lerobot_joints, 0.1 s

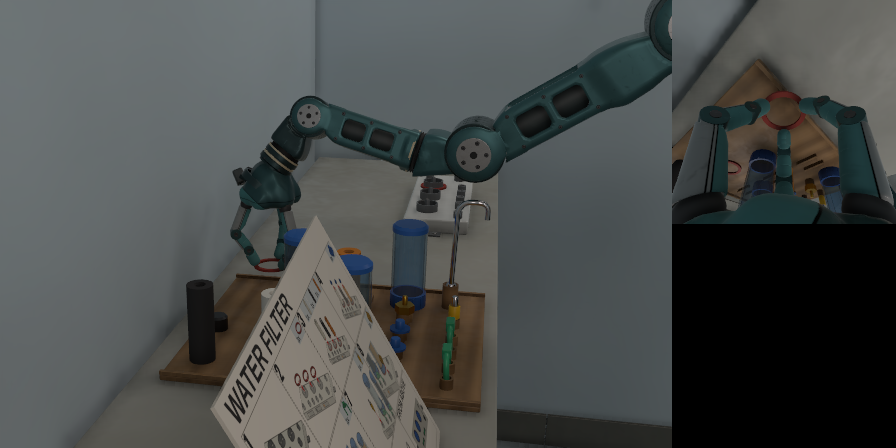R joints -10 49 56 17 -69 155, 667 139 55, -2 1 -100, -83 -56 1, 42, tips 0 -28 152, 26 15 152, -27 15 152. Torso joints 639. Base. Camera 15 1317 554, 39 -86 -31, -91 -42 1
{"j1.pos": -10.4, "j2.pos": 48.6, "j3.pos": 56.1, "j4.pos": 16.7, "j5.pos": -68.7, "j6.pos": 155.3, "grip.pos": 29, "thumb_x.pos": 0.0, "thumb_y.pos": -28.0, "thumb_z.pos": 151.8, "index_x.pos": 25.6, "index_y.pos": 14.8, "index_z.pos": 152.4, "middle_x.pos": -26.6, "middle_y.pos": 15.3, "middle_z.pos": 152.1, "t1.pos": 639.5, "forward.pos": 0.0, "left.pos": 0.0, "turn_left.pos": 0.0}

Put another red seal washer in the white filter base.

{"j1.pos": -4.3, "j2.pos": 44.9, "j3.pos": 65.3, "j4.pos": 19.7, "j5.pos": -76.5, "j6.pos": 150.9, "grip.pos": 19, "thumb_x.pos": 0.0, "thumb_y.pos": -19.1, "thumb_z.pos": 148.8, "index_x.pos": 12.6, "index_y.pos": 7.8, "index_z.pos": 147.3, "middle_x.pos": -13.6, "middle_y.pos": 7.3, "middle_z.pos": 147.1, "t1.pos": 639.5, "forward.pos": -0.2, "left.pos": 0.0, "turn_left.pos": 0.0}
